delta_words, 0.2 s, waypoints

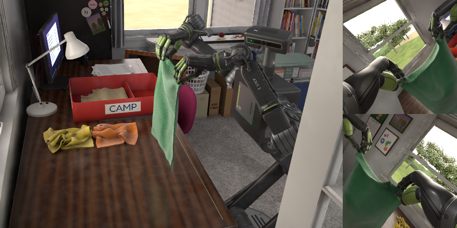R -6 453 1379, -38 85 -37, -60 -53 -60, 1, tips 19 43 122, 21 59 126, 4 58 125, -13 52 122, -28 54 110. L 56 453 1156, -52 85 12, 83 53 -18, 0, tips 14 -42 123, 21 -57 126, 4 -56 126, -12 -50 122, -28 -52 110. Base. Camera 956, 2 45 89, 100 -5 0

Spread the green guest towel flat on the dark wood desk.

R away 1 tipaway 0 close 1t498512495i499488496m500495498r500500500l500501500 L right 0 tipaway 0t503487495i499511496m500506497r500500500l500499500 B500500499
